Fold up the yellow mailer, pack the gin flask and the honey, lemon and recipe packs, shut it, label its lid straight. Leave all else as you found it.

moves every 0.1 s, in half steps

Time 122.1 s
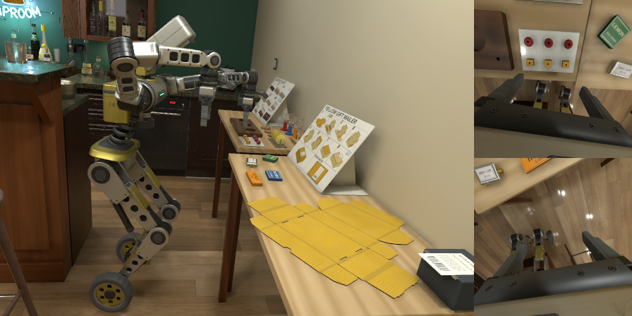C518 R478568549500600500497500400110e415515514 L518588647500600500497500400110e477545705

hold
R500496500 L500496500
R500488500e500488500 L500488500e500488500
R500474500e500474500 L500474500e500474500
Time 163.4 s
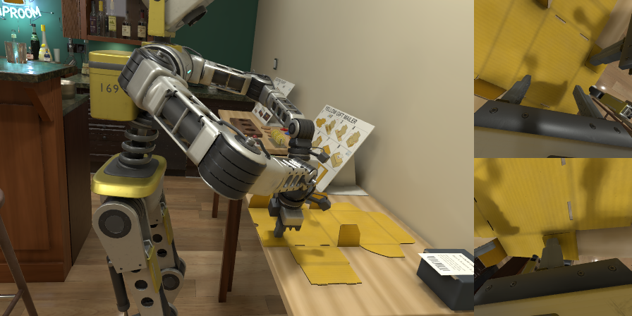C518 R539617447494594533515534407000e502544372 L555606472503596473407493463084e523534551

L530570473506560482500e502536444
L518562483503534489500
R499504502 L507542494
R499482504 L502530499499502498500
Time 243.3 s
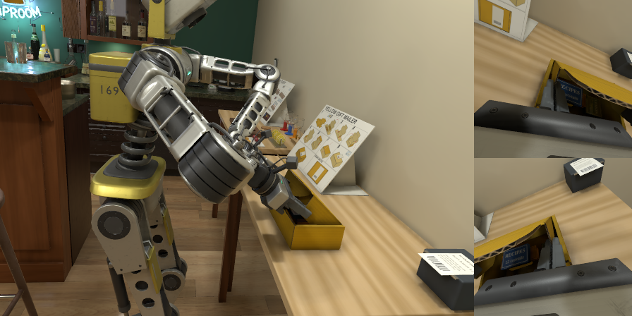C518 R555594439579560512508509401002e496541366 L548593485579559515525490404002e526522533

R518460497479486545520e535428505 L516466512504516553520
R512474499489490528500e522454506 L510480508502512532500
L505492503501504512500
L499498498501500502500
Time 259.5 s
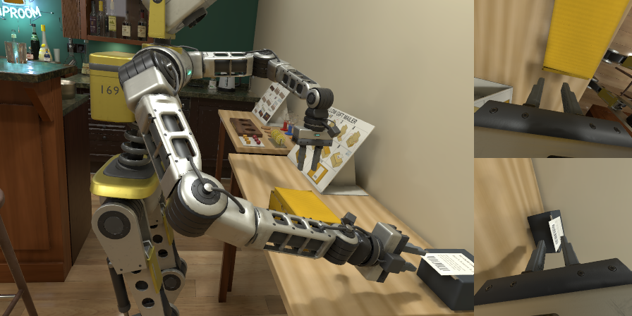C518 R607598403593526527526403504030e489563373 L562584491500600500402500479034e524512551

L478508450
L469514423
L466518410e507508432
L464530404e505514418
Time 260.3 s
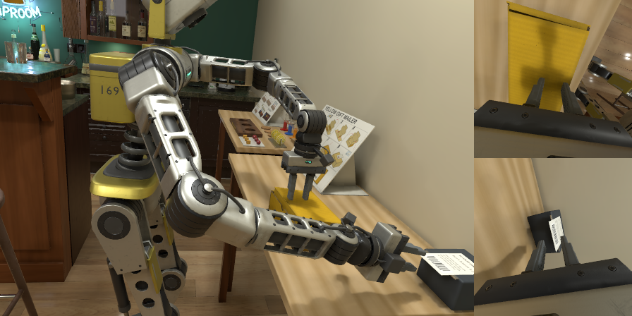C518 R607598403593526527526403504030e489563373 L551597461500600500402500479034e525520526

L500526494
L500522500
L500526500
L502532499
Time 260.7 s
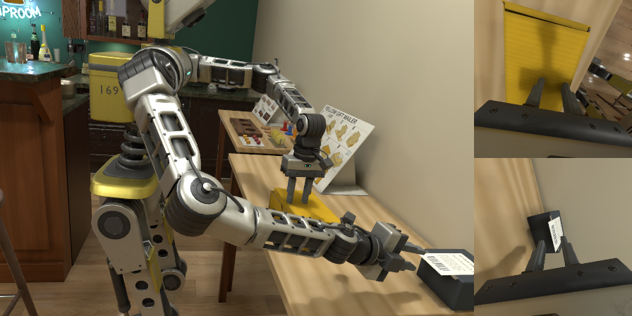C518 R607597403593526527526403504030e489563373 L551598461499600499402499479034e525522525

L502536499
L502536499
hold
hold
hold
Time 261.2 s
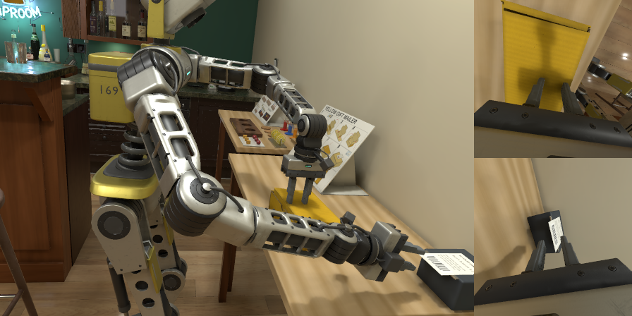C518 R607598403593526527526403504030e489563373 L551598461498600499402498479034e525523524

R484486510 L502522499
R469468523 L502508501
R468468529499500511500 L501498504e502484506
R475478529495500522500 L498488509
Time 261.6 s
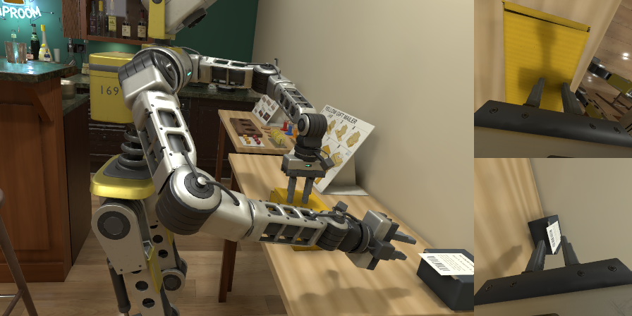C518 R602593407592529527529404504030e487556368 L551598461498600499402498479034e525522525

R479482524492502525500 L497482511
R477488523491502527500e530420482 L499476511
R473490524492500531470e526430489 L497476513499500498466
R461496525490500542500 L491484527
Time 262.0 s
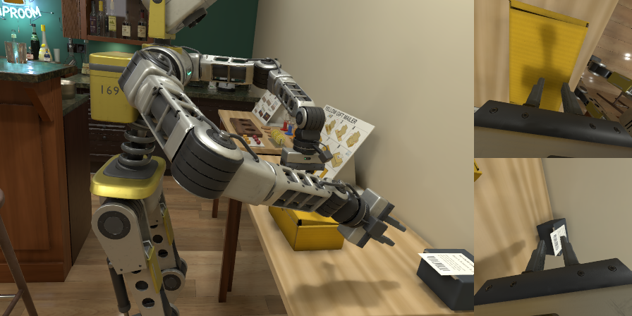C518 R597589412585548523547412509016e493539363 L551594463500600499402500479033e526518528

R451500525486500549500 L487492538
R441504526484500558500 L484496548
R429508529482502567500 L481498555e499480550
R419508532482502571500 L480500559e496480555
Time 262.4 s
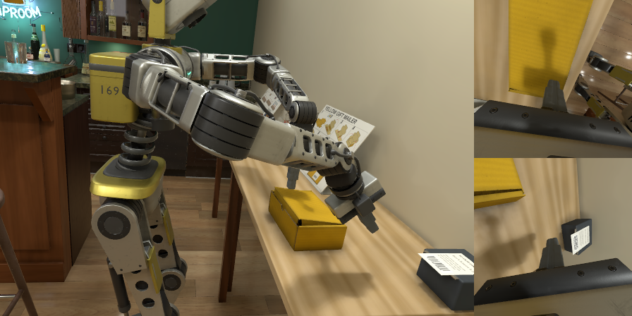C518 R586590417563576517574435516000e499525365 L548592472500600499402500479000e526515539

R413506531480500574500 L481500561e494486555
R410504534482500571500 L480506559e492494556
R403506540482502567500 L481516555e492500548
R412520542486502549500 L485526539e496512530
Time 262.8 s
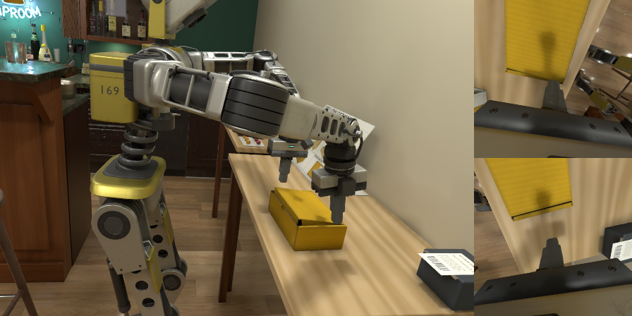C518 R565591425511599503597489521000e509520373 L543594486500600499402500479000e524513551

R433540543494500524500 L492534519
R458548536 L497532505
R481542524 L500526500
R495528514 L501514498
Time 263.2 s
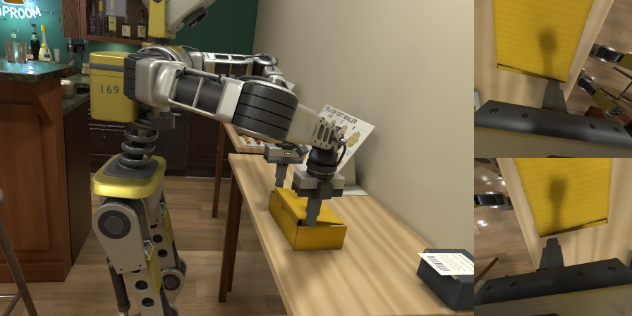C518 R554599432500600500598500521000e512523377 L542600488500600499402500479000e524517552

hold
hold
hold
R502500506 L501500496
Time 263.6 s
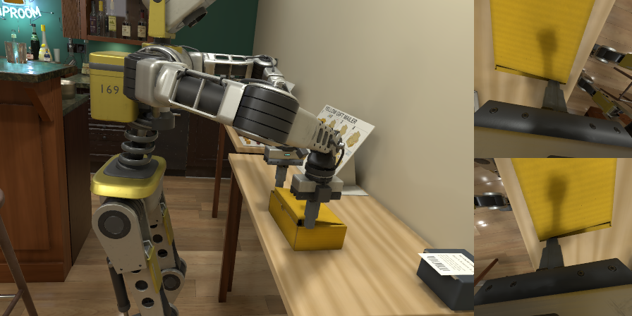C518 R554601432500600500598500521000e513524378 L542601488500600499402500479000e524517552

R501500510 L502502493
R501500510 L504502491502498501500
R500500508 L504500491
L502500493500500500500
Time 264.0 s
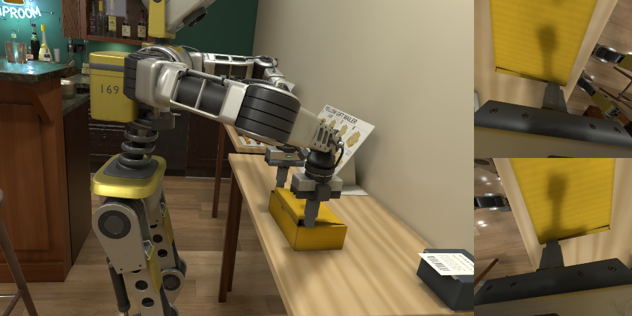C518 R555601434501600499598500521000e514524379 L543601487499600501402500478000e525518550

hold
hold
R498500509 L502498491
R499498511 L502496491
R499492511 L504490491
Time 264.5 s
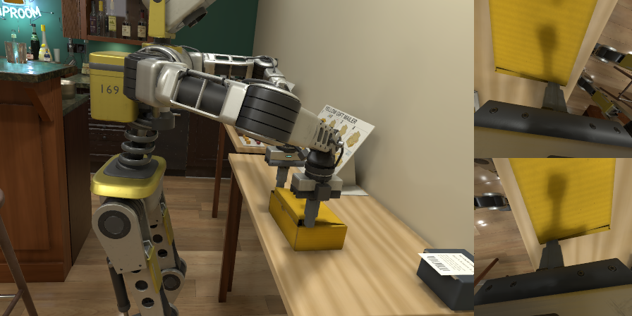C518 R555601434501600499598500521000e514524379 L543601487499600502402499478000e525518550

R501484510 L504482491
R501476512 L506474490
R503470512 L508468492
R507464513 L513464493
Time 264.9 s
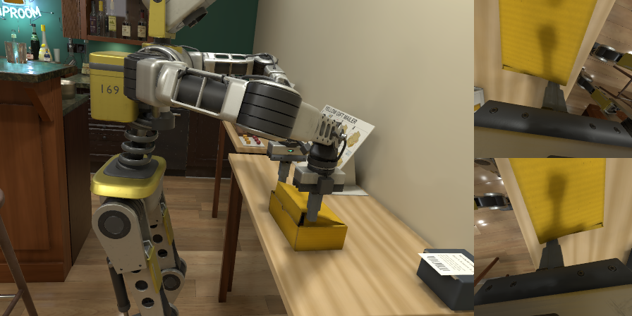C518 R556596434501600499598500521000e514522379 L544596487499600502402499478000e524515550

R512462513 L517460493
R519460516 L521458494
R523458517 L526456495e497478503
R527458518 L532456498e496476501
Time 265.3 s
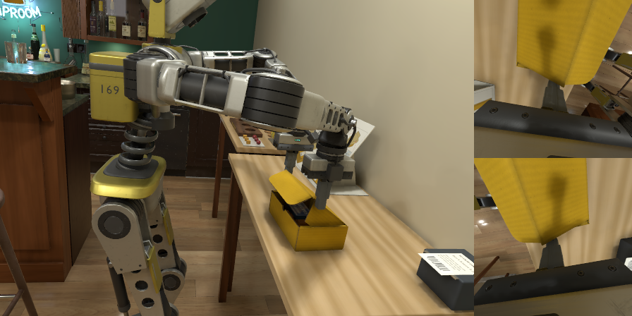C518 R560587435501600498598500521000e515519380 L548587488499600502402499478000e524512551

R530460519 L537460499
R534466518 L539464498
R534472518 L537470499
R527478518 L532478498
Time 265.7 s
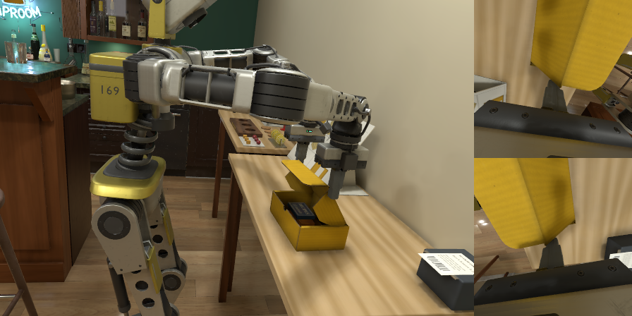C518 R567581436500600499598500521000e518517385 L556581490499600502402499478000e524509551

R523484517e511490520 L526482497
R517488516 L519488495
R510492514 L513490493
R503496512 L506494492
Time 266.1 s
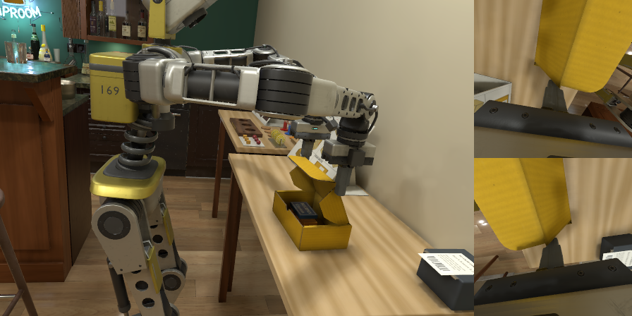C518 R571579437500600499598500521000e520516388 L559579490499600502402499478000e524509550

L504496491
hold
hold
R500498500 L498496501
R500498485 L496496518494498500500
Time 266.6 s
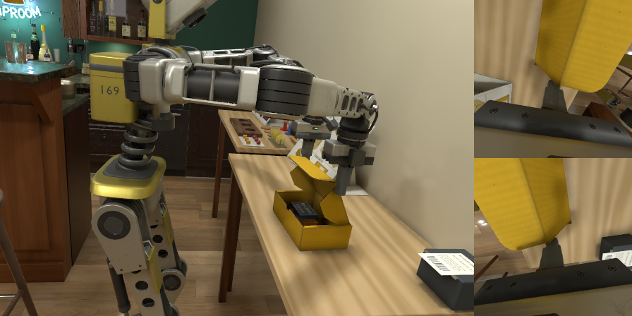C518 R571579437500600499598500521000e519516387 L559579491499600501402499478000e524509551

R484500465 L497498550488484503500
R468502450 L500500577482470509500e473504586
R458504449501500498500 L503504576475456515500
R451508455501500496500 L510506561470446520500
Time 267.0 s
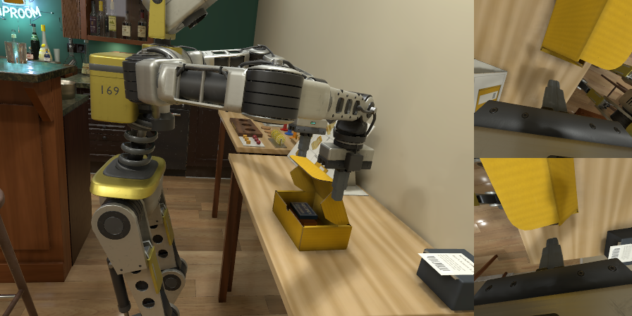C518 R565579428501600500598498521000e513516378 L559579504494599488409490460000e519510566

R447514464502500491500 L521512542468442521500
R445518473503500487540e444502444 L534518528468442521500
R443520480504500484540 L541522514466442521500
R443520486504500484540 L546524500466440521500e494538510
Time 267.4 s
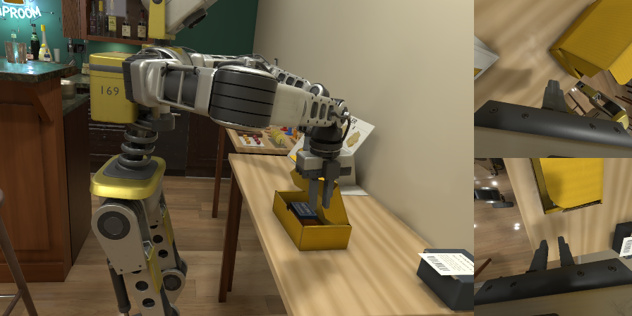C518 R555582422509600502597491521021e501517366 L564582510490593465433467434000e515519575

R442522491504500484540 L549528489468440519500
R442524493504500482540 L546528479468442519500
R444526498504500482536 L542532470468442521500
R446526508504500484500 L539532461468442519500
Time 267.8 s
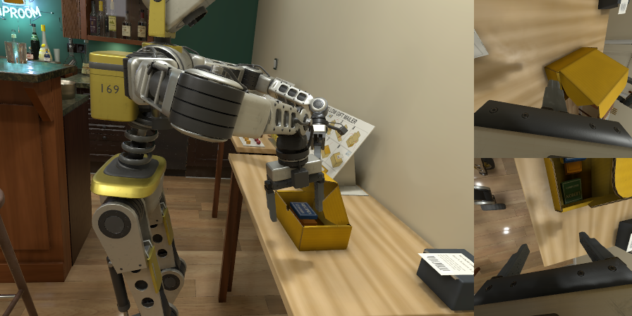C518 R541588421524597505595476521110e490520359 L575588506499578438478439424000e514529575

R449528520504500484500 L532538448468442519500
R452530529502500485500 L522542436470448518500e499542488
R456530538503500487500 L514550420480466511500
R462530543504500491500 L507556407493484504500
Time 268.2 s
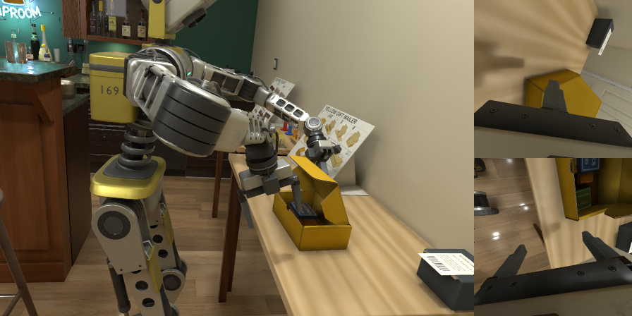C518 R531594427535594507591465520110e487524357 L581598493515565425513424436000e515538571

R471526539 L500550413
R477522531499500498500 L496540431
R483516521 L496528453499500498500
R487510514 L496520468
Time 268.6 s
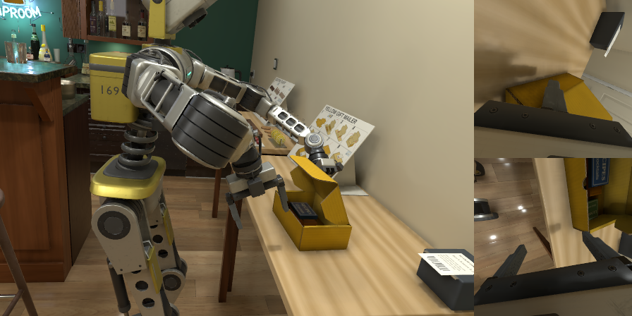C518 R525599434537593508590462520110e493528361 L580607478516564425514423437000e518545560

R494504508 L498510484
hold
R500500500
hold
R502502499
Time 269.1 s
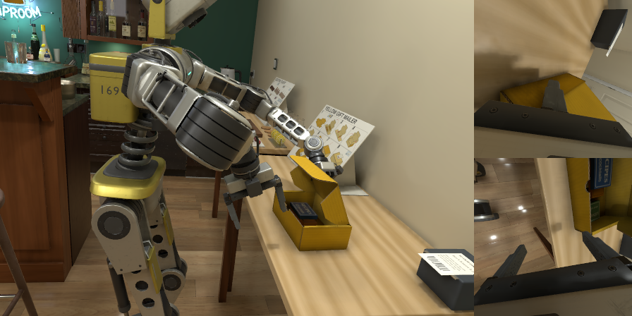C518 R525599435537593508590462520110e494529362 L580608476517564425514423437000e518546558

R513506503501500502500
R528510505e517494510
R544512509500500506500
R553514511498500509500
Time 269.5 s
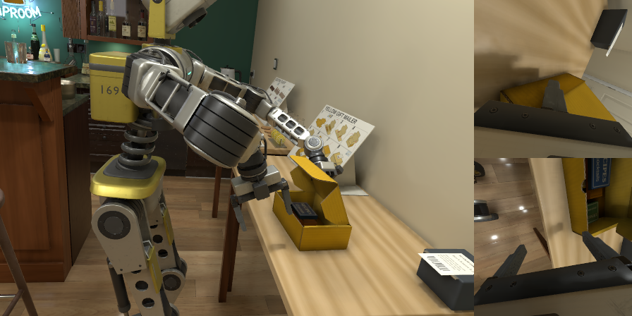C518 R530601436535593508591464520110e497528364 L580608476517564425514423437000e518545558

R551516511497500511500
R539516508497500513500
R526526505498500515500
R515538502496500518500
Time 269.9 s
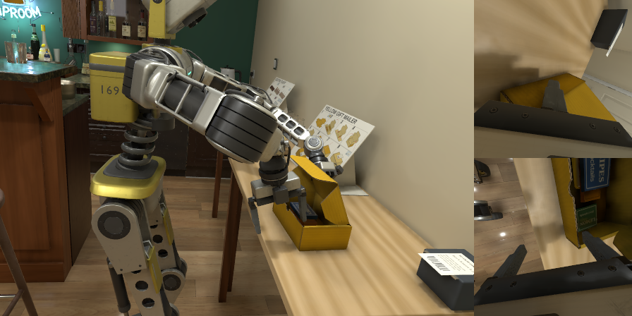C518 R539605437525597506594474520110e504528369 L580608476517564425514423437000e518545558

R508546500495500520500
R506544500495500520500
R504538499496500516500
R504530499497500511500
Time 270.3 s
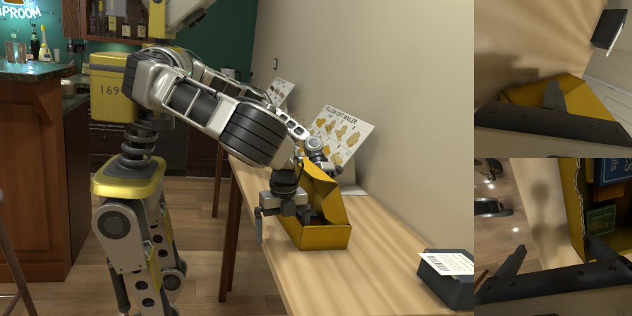C518 R540614438513599503597487521110e509532375 L580608476517564425514423437000e518545558

R505518503500500506500
R510508506501500504500
R515500509
R518500512
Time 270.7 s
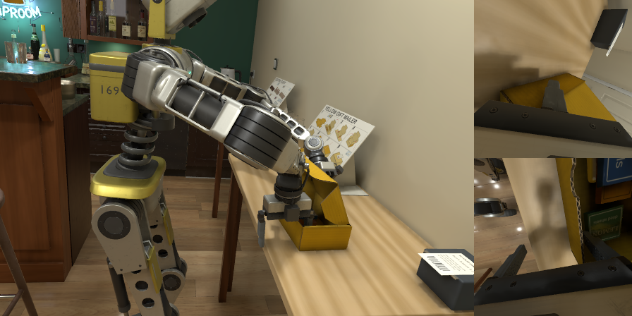C518 R542617439508600502597492521110e511533377 L580608476517564425514423437000e518545558

R518500514
R516500512
R505498505e509492510
R496498501499500498500e502492501
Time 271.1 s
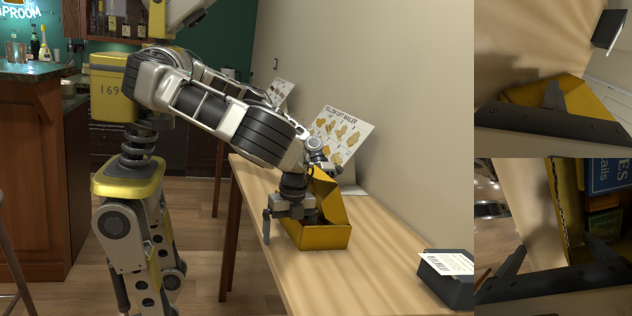C518 R545617441508600502597492521110e513533380 L580608476517564425514423437000e518545558

hold
R498502499
hold
hold
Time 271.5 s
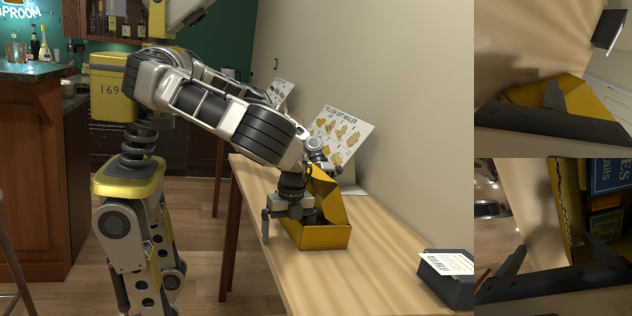C518 R545617441509600502597491521110e513532380 L580608476517564425514423437000e518545558

R504500501
R511500501499500498500
R514498507
R513498509501500498500
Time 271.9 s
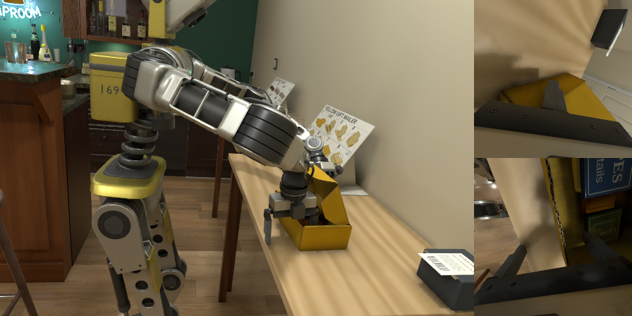C518 R547617442510600502597490521110e514533380 L580608476517564425514423437000e518545558

R501500504
R487500499
R487500497
hold
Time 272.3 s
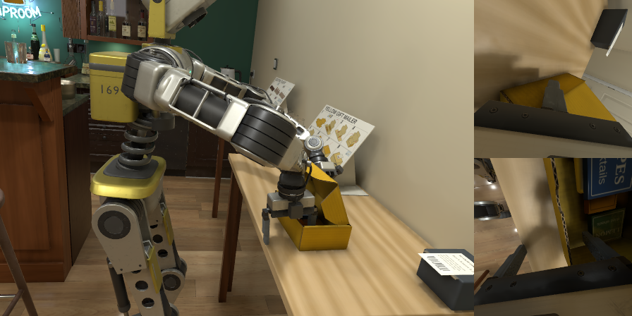C518 R545617442510599503597489521110e513533380 L580608476517564425514423437000e518545558

hold
hold
R487492497499500498500 L498500501
R476482496500500494500 L498500499
R476466494503500487500 L498498499
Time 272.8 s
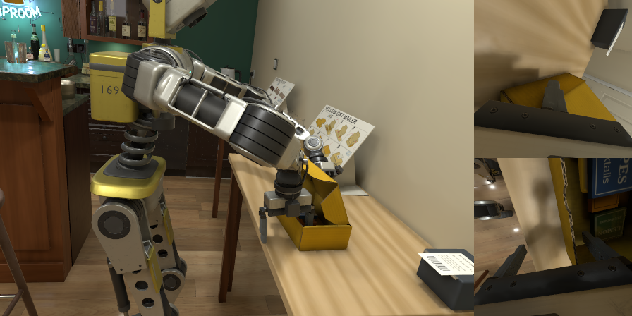C518 R543615441512599503597487521110e512532378 L580608476517564425514423437000e518545558

R480454495504500482500
R481446497503500481500
R479440499504500482500
R473414509
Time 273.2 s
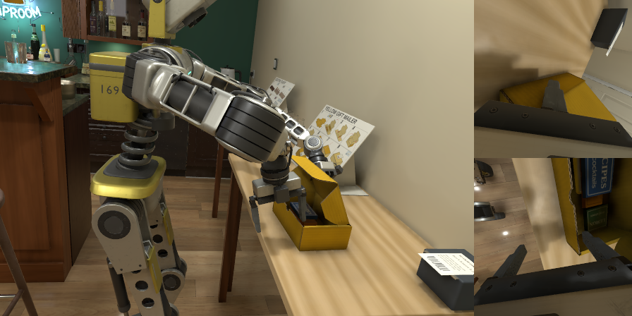C518 R539606440524597505595475520110e506528371 L580608476517564425514423437000e518545558

R468384519501500502467e501444498
R476368527497500511500
R494366533496500516500
R519378547495498520500
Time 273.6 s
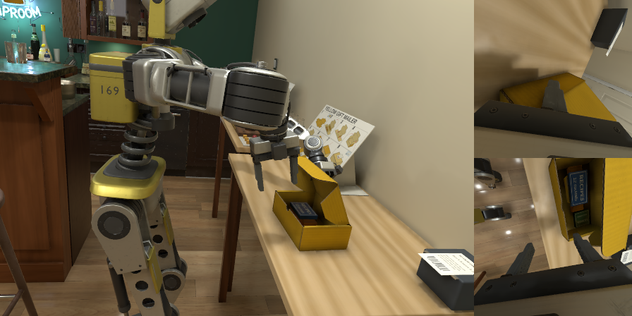C518 R534581445523597505595477520077e508515373 L580608476517564425514423437000e518545558

R542396563495498520500
R571434581496500518500
R589472586498500515500e562484608
R588498574e548496597
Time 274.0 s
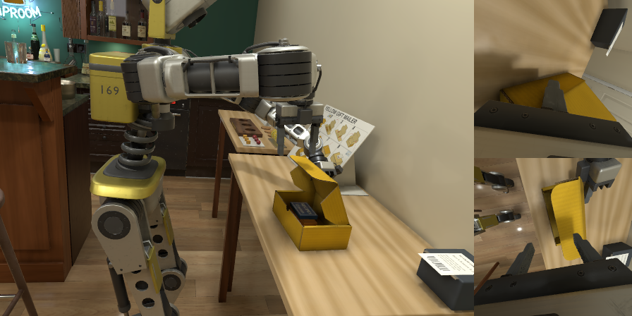C518 R547562461508600501597492521077e521508392 L580608476517564425514423437000e518545558

R576508554501500504500e532504574
R558512530500500500500e519510547
R539512515e509506527
R522508506
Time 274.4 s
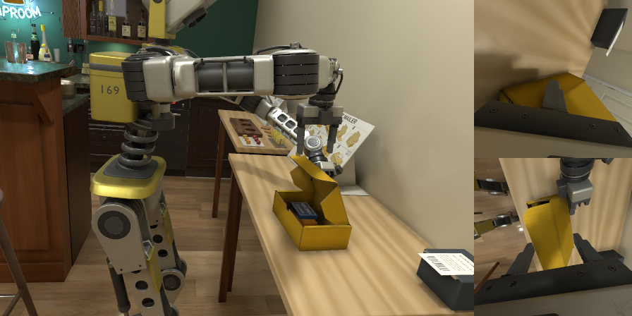C518 R560564469506600501598494521077e526509403 L580608476517564425514423437000e518545558

hold
hold
hold
R498510499
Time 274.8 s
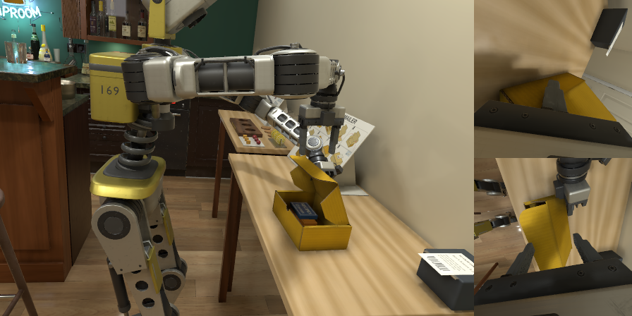C518 R561564469507600501597493521077e526509404 L580608476517564425514423437000e518545559

R496520499 L500502500501502502500
R496524499
R496526499500500500497
R484538496
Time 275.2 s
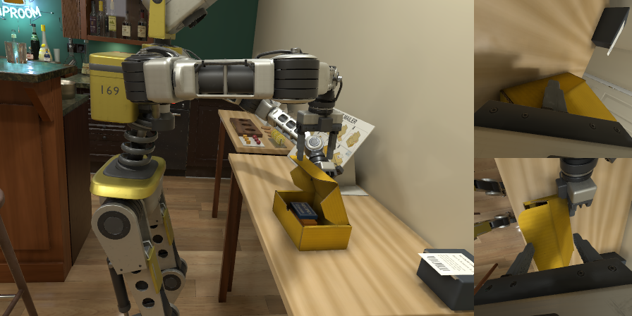C518 R560569469507600501597493521077e526511403 L580608476516565425514424437000e518546558

R473552493
R469560492502500499495
R471560493502500499487
R478558495502500493500 L500500500
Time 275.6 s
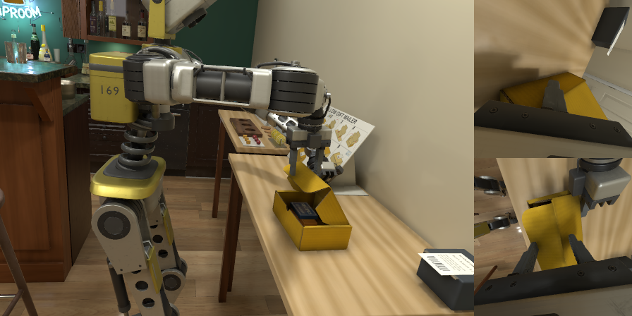C518 R554581468507600502597493521061e525517399 L580608476516565425514424437000e518546558

R487554497504500482492e496518485
R496538499504500476500e493506481
R504520501505500472490
R511512501506500469500
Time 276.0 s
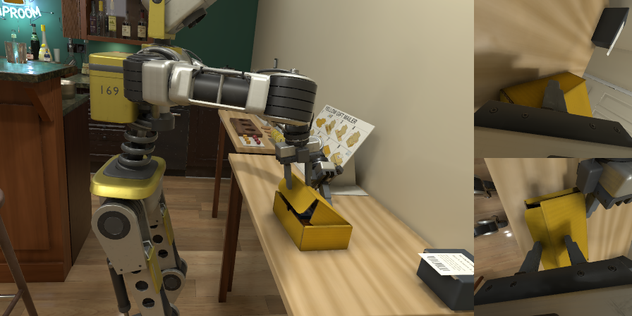C518 R552589467523597505595477521044e524520396 L580608476516565425514424437000e518546558

R509510502508500467495
R504516501509500463500
R502522499510500458500
R498528499510500460500
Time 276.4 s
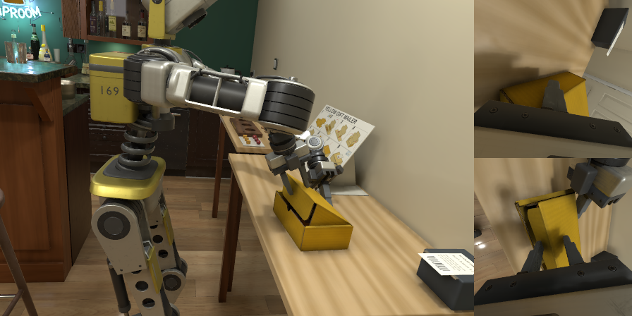C518 R553592467548587510585451519040e522523393 L580608476516565425514424437000e518545558

R493530498506502469512
R489526497499502502500
R484520496491500537521
R482514494488500555500
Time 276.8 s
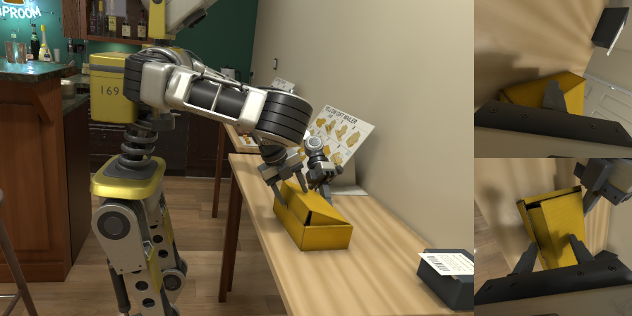C518 R550598467547588510586452519062e522527393 L580608476516565425514424437000e518545558

R478512495487500559500
R482516496488500555500e512492530 L500500500
R489516499490500548500e513500532
R492516500493500535500e509508527
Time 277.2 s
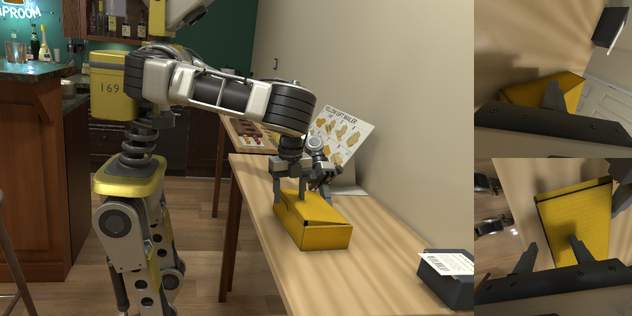C518 R547600466514599503597486521063e525524398 L580608476515565425514424437000e518545558

R494516502495500520500e507510519
R498510501498500509500 Le502496501
hold
hold
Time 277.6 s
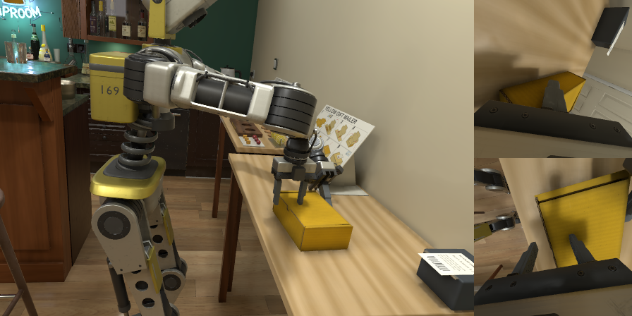C518 R546602466500600500598500521062e525525401 L580608476516565425514424437000e518545558

hold
hold
R504472491 L504476514
R515444477501500498500 L505454526501504498534
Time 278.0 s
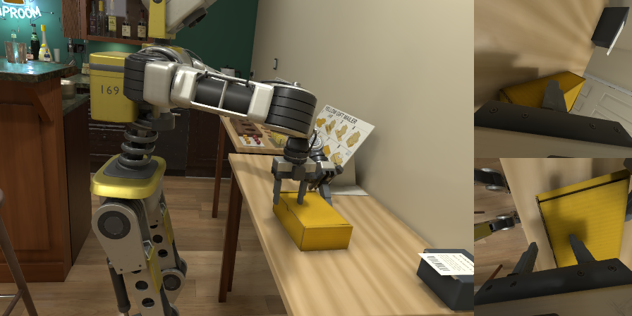C518 R546600465500600500598500521062e525524400 L580606477515565425514424437000e518544559

R545436451504500484500 L502448531514524490500
R571452425508500469468 L495458526526546483500
R587476415512500453500 L491466521532558481500e520450474
R590494416516498444500 L485472521534560481500
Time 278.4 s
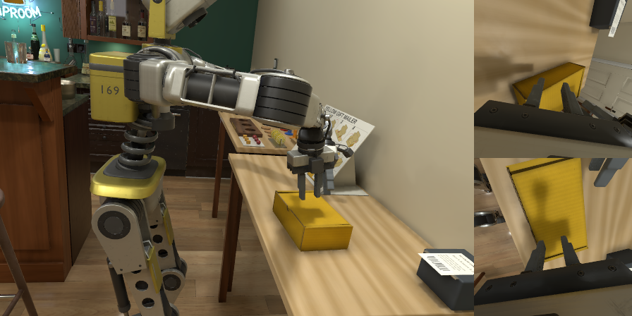C518 R557590454516599505596483521032e518519385 L579597482506573432492432427034e521535559

R589500423517498438500 L480474520534560479500
R586498426518500433500 L480478518534560479500
R582496427519500433500 L479482516534560479500
R580496427519498433500e458526466 L477482516534558481500e509456473
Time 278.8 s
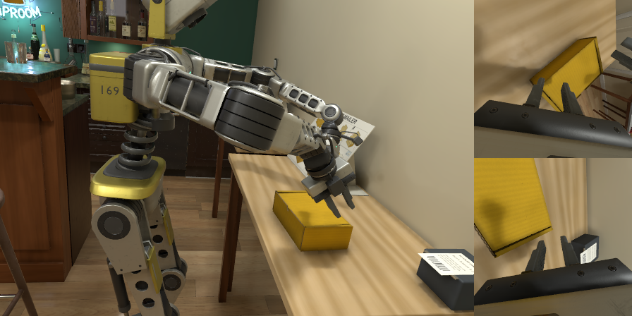C518 R578590435563576518574435515030e504526369 L575592487491589456444459428034e524526553

R573494431517498440500e448550466 L477484514530554482500e507456480
R567494439515498448500 L480486511526548483500
R557502433513500455500 L480488509525544485500
R549506444509498464500 L481488507522538488500
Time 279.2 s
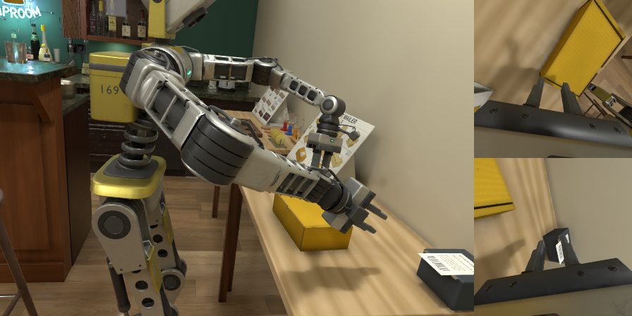C518 R591589423585547524546412509030e495537364 L571589489491597477419480445034e525518550

R543510445507500473500 L484488508520532489500
R542510448508500475500 L484488508518532489500
R535524445506500482500 L483486507518532489500
R530544442 L481484505516528490500e498470494
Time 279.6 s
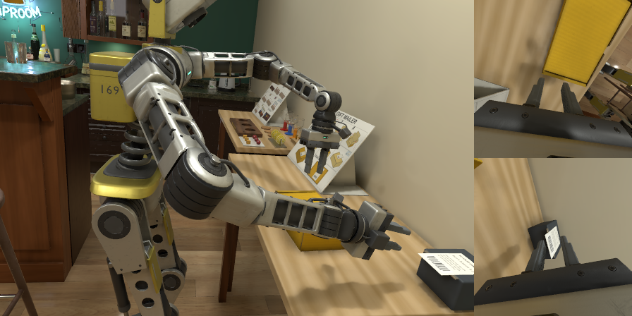C518 R602592409592526528526404504030e489552367 L567586491497600494405496469034e524513549

R528542455 L485488506513520493500e497474497
R527528476
R521510494
R510504499
